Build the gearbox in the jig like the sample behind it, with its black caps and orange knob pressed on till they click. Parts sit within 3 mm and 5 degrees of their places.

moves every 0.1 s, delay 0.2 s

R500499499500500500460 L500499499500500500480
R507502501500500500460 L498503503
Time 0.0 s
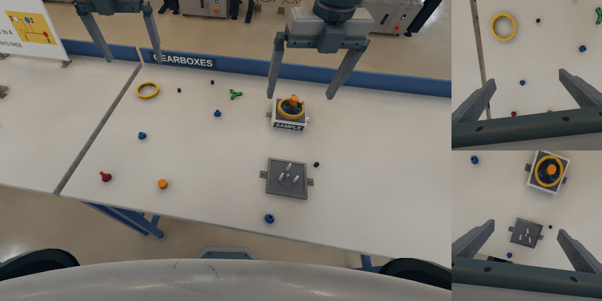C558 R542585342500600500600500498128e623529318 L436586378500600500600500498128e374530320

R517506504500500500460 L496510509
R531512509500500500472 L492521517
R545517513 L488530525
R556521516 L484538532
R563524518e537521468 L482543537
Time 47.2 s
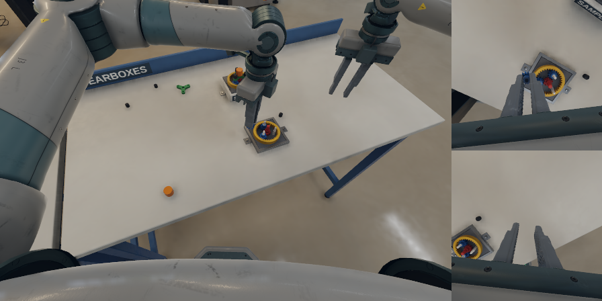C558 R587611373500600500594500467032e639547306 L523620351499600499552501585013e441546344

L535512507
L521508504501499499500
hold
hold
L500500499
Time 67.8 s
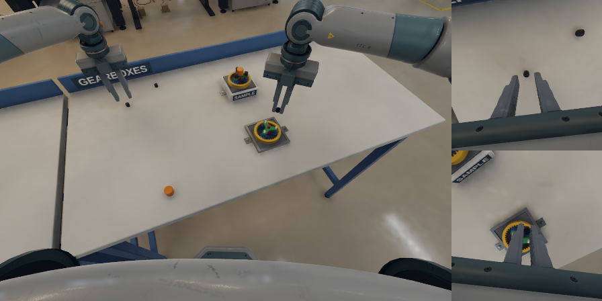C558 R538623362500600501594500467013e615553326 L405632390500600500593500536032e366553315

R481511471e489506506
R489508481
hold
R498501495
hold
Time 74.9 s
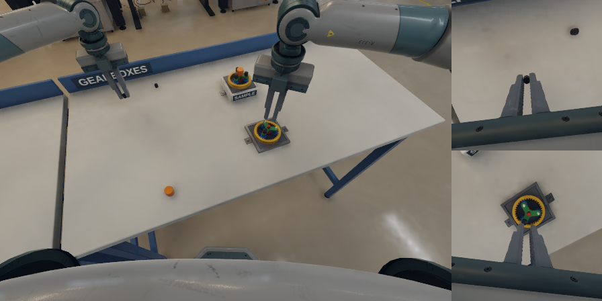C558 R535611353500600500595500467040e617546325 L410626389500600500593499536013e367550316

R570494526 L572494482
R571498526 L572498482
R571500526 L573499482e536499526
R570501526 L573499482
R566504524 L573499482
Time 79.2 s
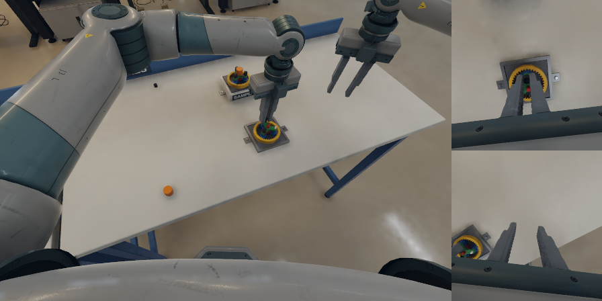C558 R586611374500600500595500467043e638548306 L531630361500600500593500536013e448554344

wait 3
L498500499500500500510
L498500499500500500506
hold
hold
L499495499
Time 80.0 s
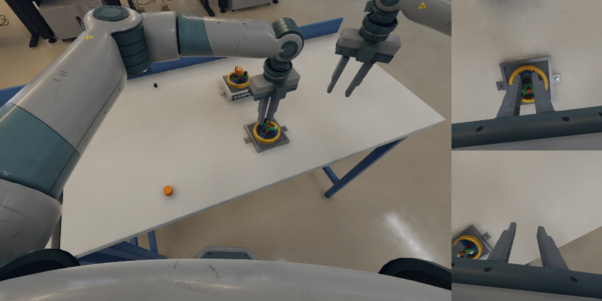C558 R586611374500600500595500467043e638548306 L531631361500600500593500536019e448554344

L499489499
L499486499
hold
hold
L499497499
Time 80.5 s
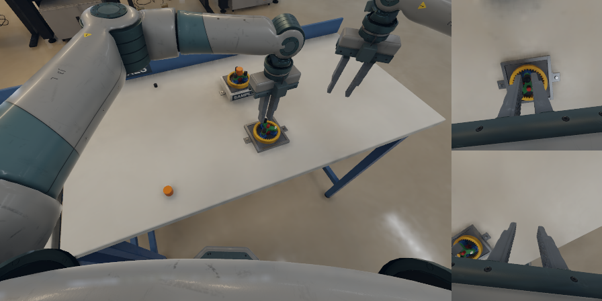C558 R586611374500600500595500467043e638548306 L531628361500600500593500536019e448553344

hold
L499498499500500500481
hold
L499499499
hold
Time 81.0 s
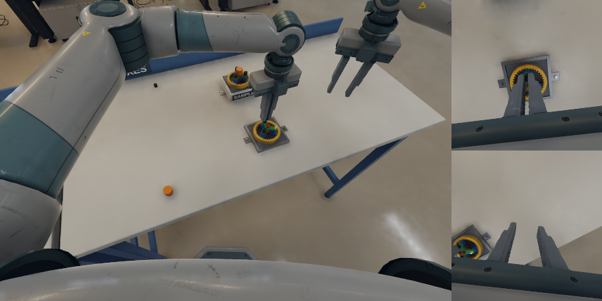C558 R586611374500600500595500467043e638548306 L531627361500600500593500536000e448552344

L499502499
L499506499
L499509499
L499510499
L499511499
L499512499
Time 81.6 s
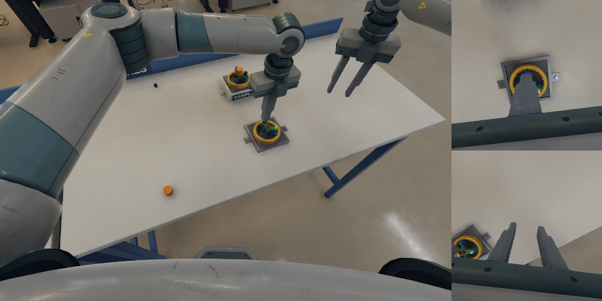C558 R586611374500600500595500467043e638548306 L531628362500600500593500536000e448553344

L499513499
hold
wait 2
L499503499
L497495500e499495500
L489488504500499500500e491489501
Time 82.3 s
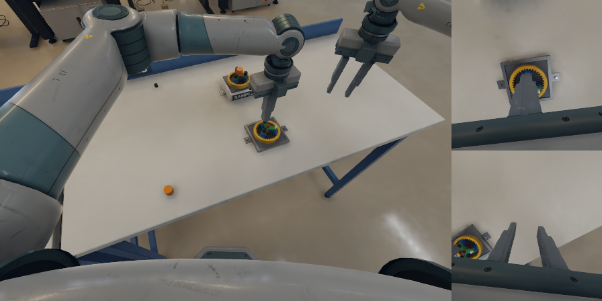C558 R586611374500600500595500467043e638548307 L531629362500600500593500536000e448554345

L477482511
L462482518501497500500
L449486524500496500532
L440493529500494500500
L436498532500494500500
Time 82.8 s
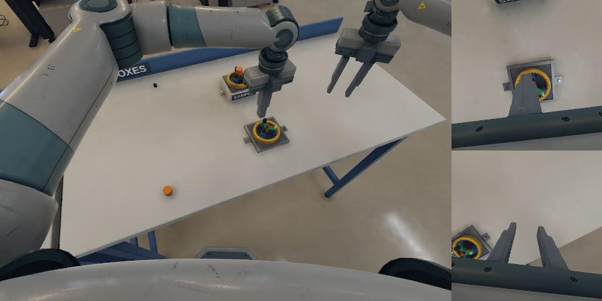C558 R586610373500600500595500467043e638548306 L524624365500600500593500537000e439549344

L435500534500494500500e451500496
L435500533500494500500
L435499533500493500500
L434499533500493500500
L434499533500494500500
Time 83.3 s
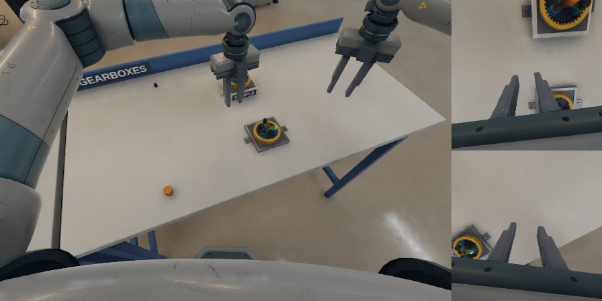C558 R586611373500600500595500467043e639548306 L500624378500600500590500544032e420550342

L434499534500494501500e466500492
L434499533500494501500e470499492
L434499534501493501500e473499492
L434499533501493500500e476501493
L434499533501494500500e479501494
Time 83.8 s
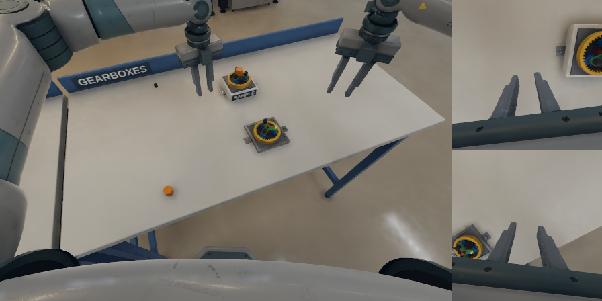C558 R587611373500600500595500467043e639548306 L475624391500600499585500552032e406550339

L435499533500494500500
L435499533500494500500
L435501533500493500500
L436504533501494500500
L441511530501494501500
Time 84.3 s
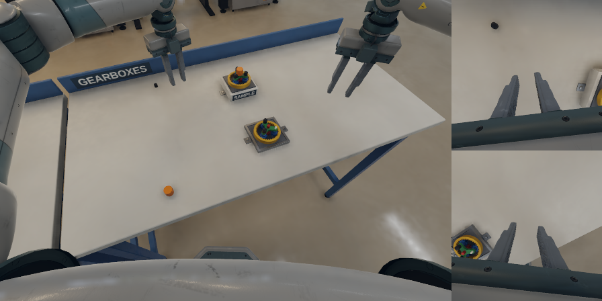C558 R587611373500600500595500467043e639548306 L450624405500600499581500559032e399550336

L448517526501495501500
L460520519501496501500
L471520513
L483514507
hold
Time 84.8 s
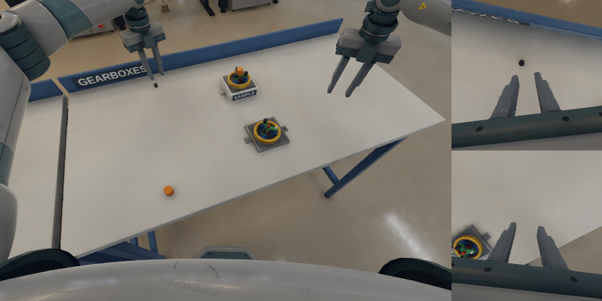C558 R587611373500600500595500467043e639548306 L429629416500600499576500565032e399555336

hold
hold
hold
L500499499
hold
L500502499
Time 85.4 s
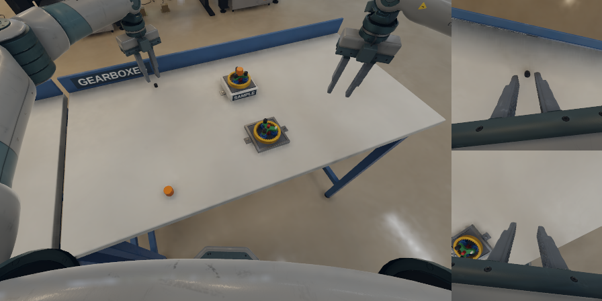C558 R587611373500600500595500467043e639548306 L426632417500600500576500565032e399556336

L500508499
L500514499e509507503
L500519499e509509502
L500520499
L500518498
L500513498
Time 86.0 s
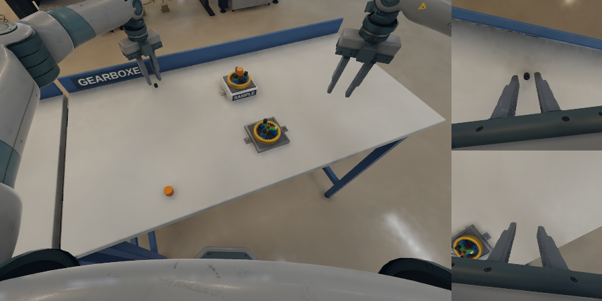C558 R587611373500600500595500467043e639548306 L426638417500600500576500565032e400558336

L499507498
hold
hold
L500499499500499500468
hold
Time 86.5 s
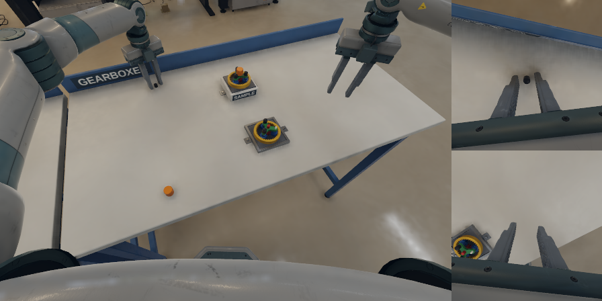C558 R587611373500600500595500467043e639548306 L427641417500600500576500565032e401560336

hold
L499499498
L499499498
hold
hold
L500488498
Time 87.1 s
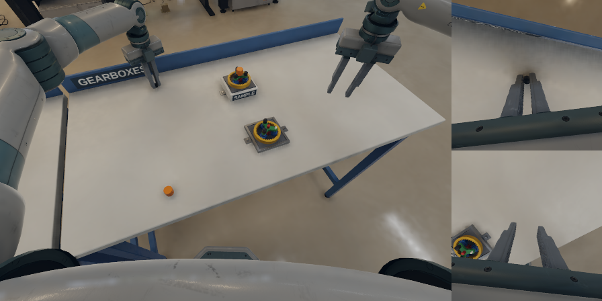C558 R587611373500600500595500467043e639548306 L427641417500600500575500566013e401560336

L500476498
L504459497500499500500
L510451492500497500500
L524452485500496500500e497474500
L539461476500495500500e497478499
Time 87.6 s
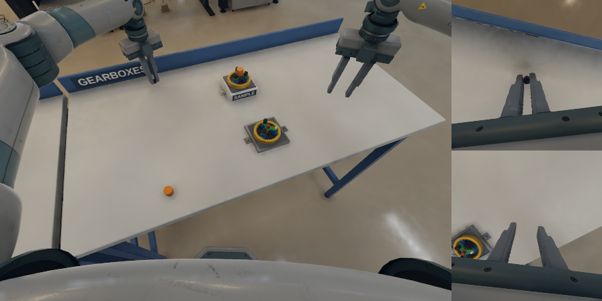C558 R587611373500600500595500467043e639548306 L428632417500600500574500567013e399555336

L552475469500495500500e501486501
L559487464499495499500e505494502
L563495463499495499500e510498503
L564498462499495499500e515500506
L564499462500494499500e519500508
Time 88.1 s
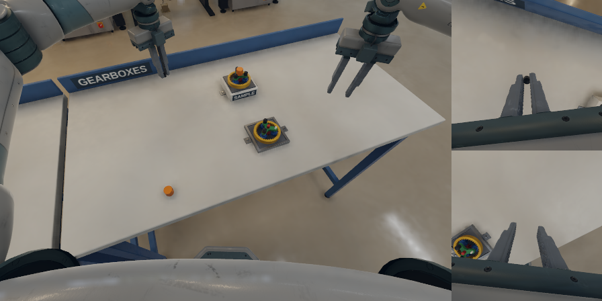C558 R587611373500600500595500467043e639548306 L446622407499600500570500572013e398549336

L564499462500494499500e521500508
L564499462500495499500e527499510
L564499462500495500500
L564499462499495500500
L564499463499495500500
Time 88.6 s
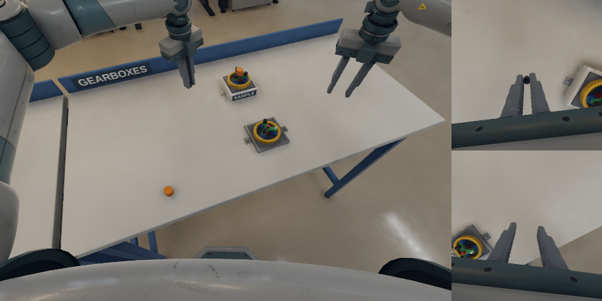C558 R587611374500600500595500467043e639548306 L469622394500600500565500576013e403549338

L564499463500495499500
L564499463500495499500e542500509
Re498498502 L563499462500495499500
L563499462500495499500
L563499462500494500500
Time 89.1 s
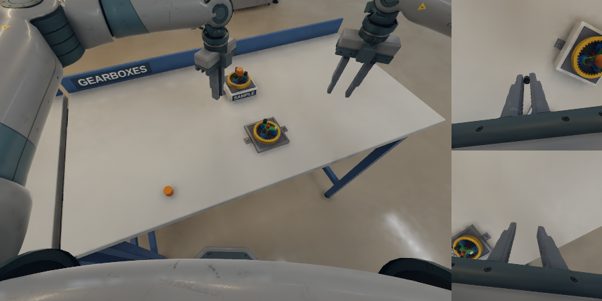C558 R586611373500600500595500467043e639548306 L497622379500600500559500581013e420548342

L564499462500494500500
L564500462500495500500
L563501463500495499500
L559504466500495499500e553505499
L553507469500495499500e549506497
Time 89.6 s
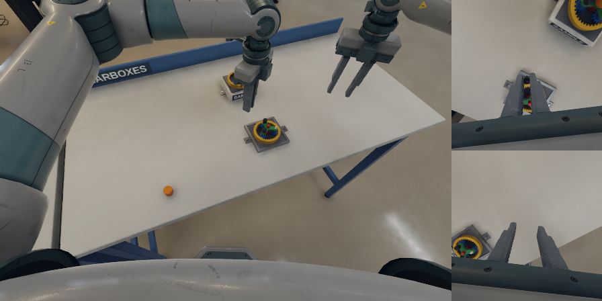C558 R586611374500600500595500467043e638547306 L522622365499600500553500585013e439548344

L542510475e541506497
L531512480500498499500
L518509487
L509504493
hold
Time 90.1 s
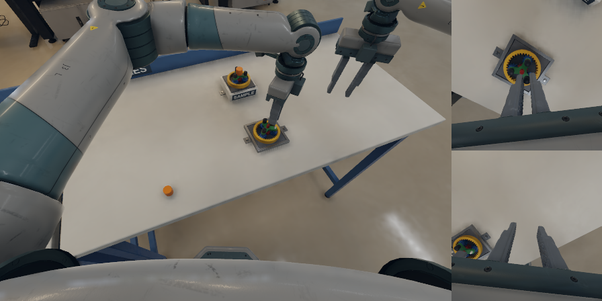C558 R586611374500600500595500467043e638547306 L538625356500600500549500587013e454550343

hold
hold
L499501498
L499503498
L499505498
L499507499
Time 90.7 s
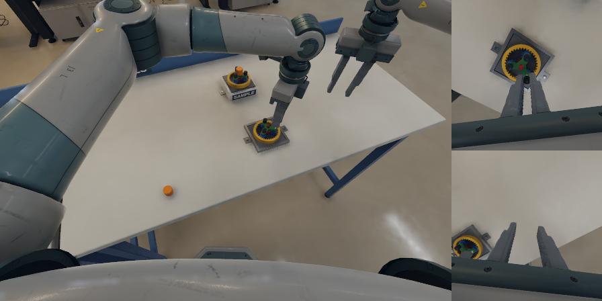C558 R586611374500600500595500467043e638547306 L539626355500600500549500587013e455551343

L499508499
L499508499
L499506499
L499505499
hold
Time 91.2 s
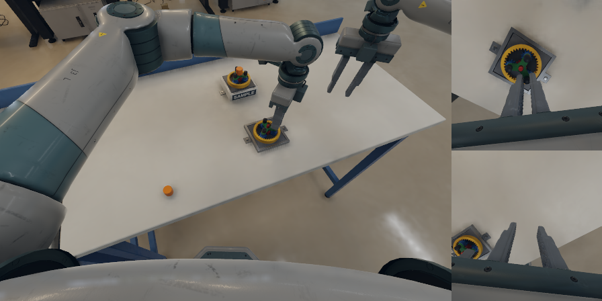C558 R586611374500600500595500467043e638547306 L539629355500600500549500587013e455553343

hold
L499500499
hold
hold
L499500499500500500510
L499500499500500500506
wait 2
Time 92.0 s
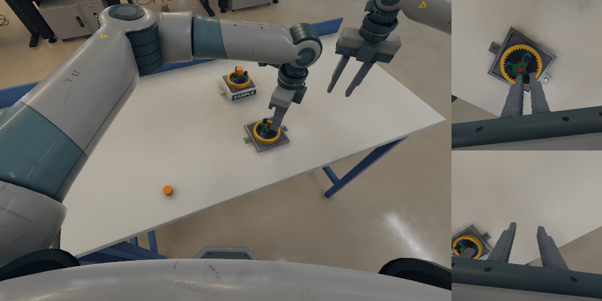C558 R586611374500600500595500467043e638547306 L539630355500600500549500587023e455553343

L499495499
L499489499
L499486499
hold
hold
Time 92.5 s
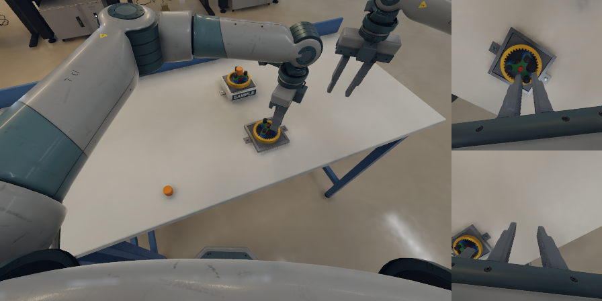C558 R586611374500600500595500467043e638547306 L539628355500600500549500587019e455552343

hold
hold
L500498499500500500481
hold
hold
hold
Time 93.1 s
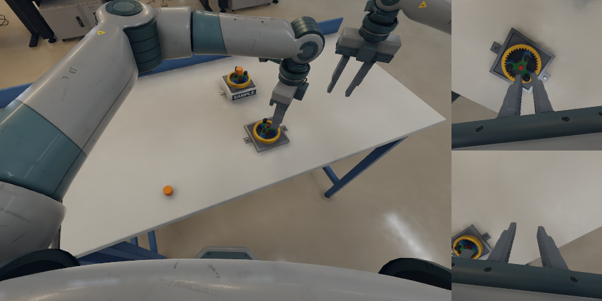C558 R586611374500600500595500467043e638547306 L539627355500600500549500587000e455551343

L499502499
L499506499
L498510498
L499511498
L498511499
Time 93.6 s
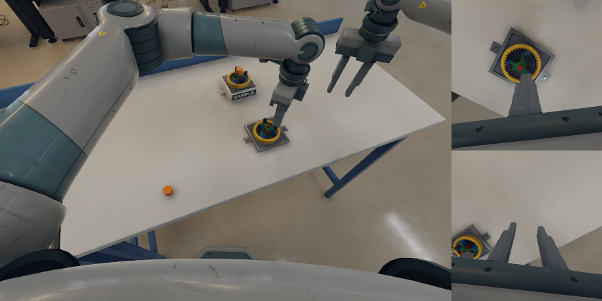C558 R586611374500600500595500467043e638547306 L539628355500600500549500587000e455552343

L498513499
hold
hold
L499512499
hold
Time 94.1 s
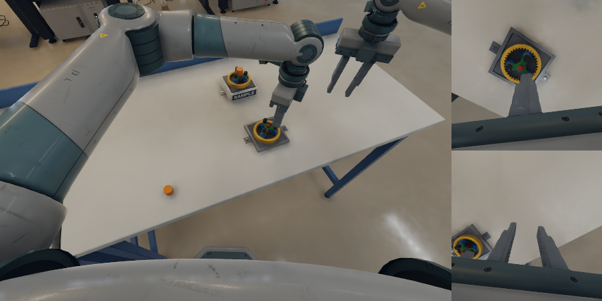C558 R586611374500600500595500467043e638547307 L540629356500600500549500587000e456553344

hold
L499503499
L499493499
L499479499
L498464499
L492447498e493466500
R497497496 L483441499501500500540e486464501
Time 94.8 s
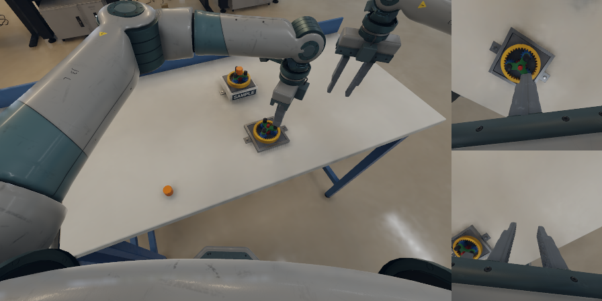C558 R586611374500600500595500467043e638547306 L539624355500600500549500587000e455550342

R489499493 L465449502500500500540e469468502
R479500489 L449462506500500500540
R465503481 L435479508500500500520
R454503476 L428489509
R445503470 L425495508
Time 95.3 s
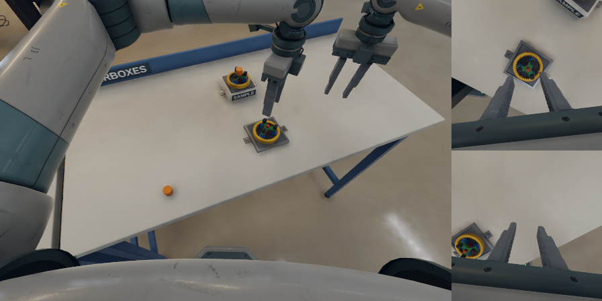C558 R581611371500600500595500467043e637547307 L526607357500600500549500587060e441539344

R440503467 L424498507
R438503465 L424499508e433502490
R437503464 L424500508e435502487
R436504464 L424500509e434502483
R436504464 L425500508e436502480
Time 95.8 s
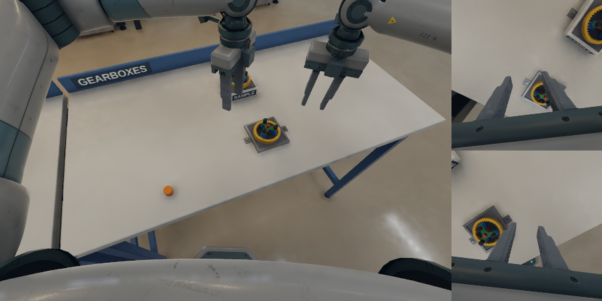C558 R560613359501600501595500467043e631548314 L498606360500600501549499587060e414539341

R435504464 L425500508
R436504464 L425499508
R436504464e453502531 L424499508
R436504464e452502530 L425501508
R436504464e447502530 L430504508
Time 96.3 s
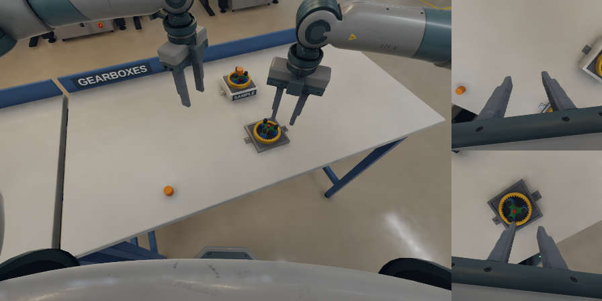C558 R535615346501600501595500467043e617549325 L469606364501600501549499587060e390540332

R437504464e444503528 L437508507
R437504464e440504527 L449510505
R437504464e437504525 L462511504
R437504464e434503522 L477508502
R437504464
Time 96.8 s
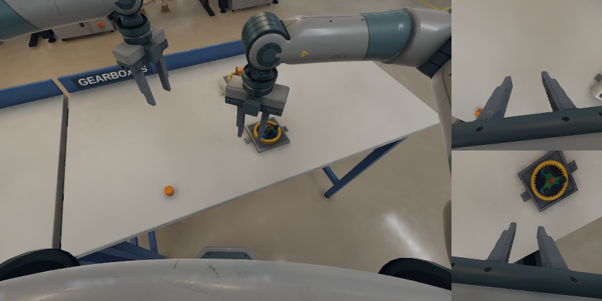C558 R511616332501600501595500467043e595549336 L446609367501600500549499587060e374543321

R438504464
R438504464 L500500499
R438504464
R437504465
R438508465
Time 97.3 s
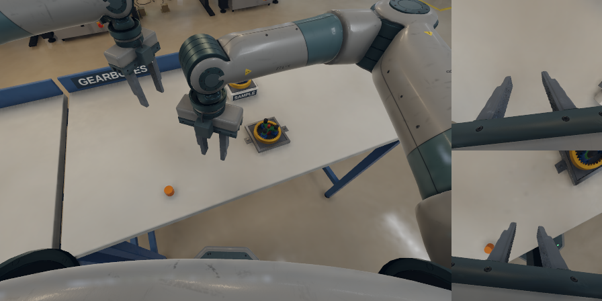C558 R486618319501600500595499467043e567550342 L443611367500600500549500587060e372544320

R440513466
R448522469
R457528474
R469529481
R479526487
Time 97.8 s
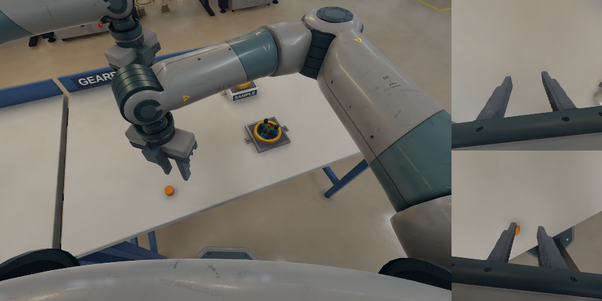C558 R464625306501600500595499467043e541555340 L443611367500600500549500587060e373544320

R488517492
hold
hold
hold
R501500499
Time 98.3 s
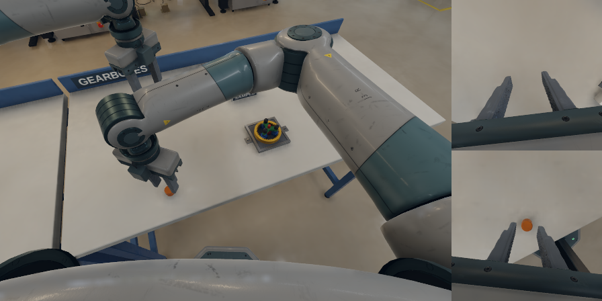C558 R458631303500600500595500467043e535560338 L443611367500600500549500587060e373544320

hold
hold
hold
R502499499 L502499499
R503499499 L503499499
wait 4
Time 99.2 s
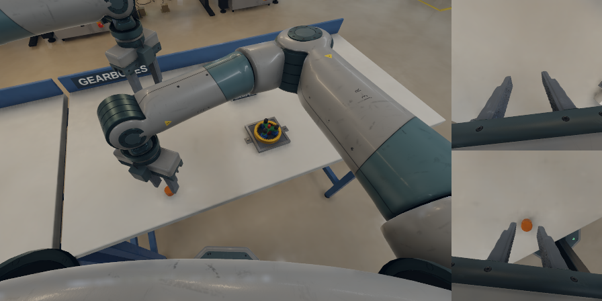C558 R459632303500600500595500467043e535560339 L444611367500600500549500587060e373544320

R501508499
R500515499
R501520499
R501519499
R501513499
hold
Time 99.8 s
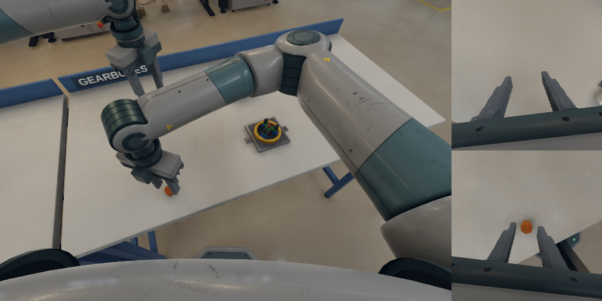C558 R459636303500600500595500467043e535563338 L444611367500600500549500587060e373544320

hold
R501500499500500500460
R501500499500500500460
R501500499500500500475
hold
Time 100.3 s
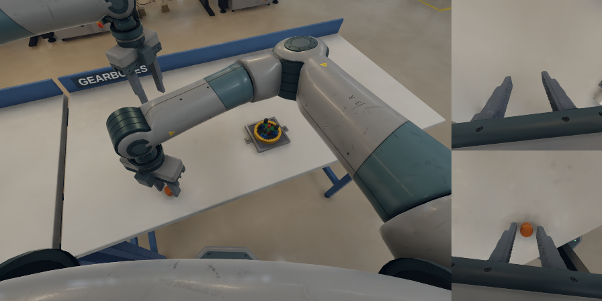C558 R459639303500600500595500467025e535564338 L444611367500600500549500587060e373544320

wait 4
R501489499
R501477499
R503460501
R509451504
R522451514
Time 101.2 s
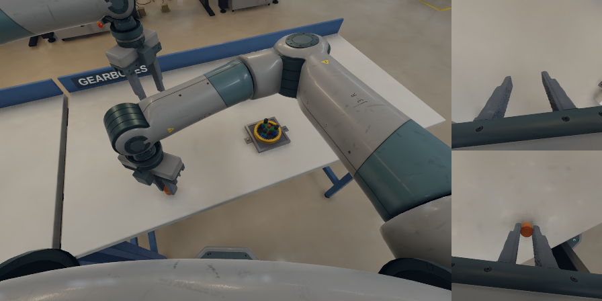C558 R459634303500600500595500467023e535561338 L444611367500600500549500587060e373544320

R537459523
R549473532
R557486537
R560494539
R561498539
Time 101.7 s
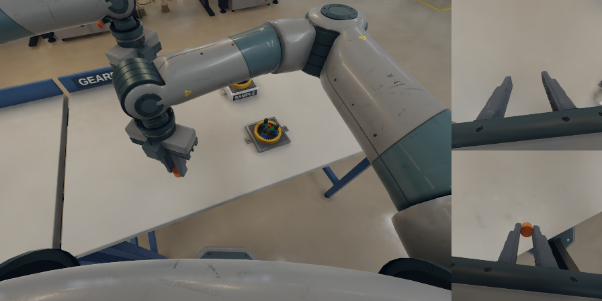C558 R472619313500600500595500468023e551552342 L444611367500600500549500587060e373544320

R561499539
R561499540
R561499540
R562499540
R562499540
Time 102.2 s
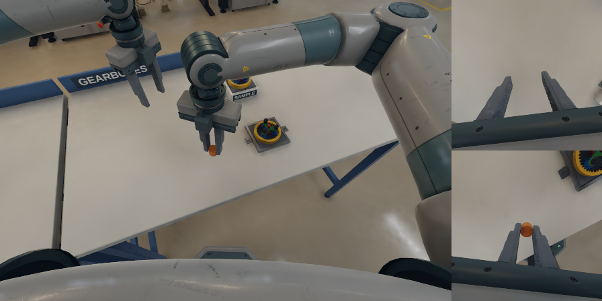C558 R495619329500600500595500468023e579552340 L443611367500600500549500587060e372544320

R562499540
R561500540
R560501540
R557504537e546499479
R551508533
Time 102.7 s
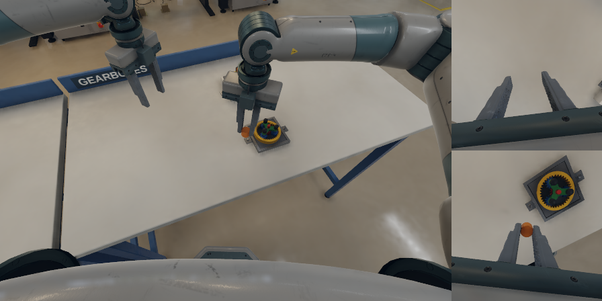C558 R516619343500600500595500468023e598552335 L443611367500600500549500587060e372544320

R541511526
R531511519
R519509512
hold
hold
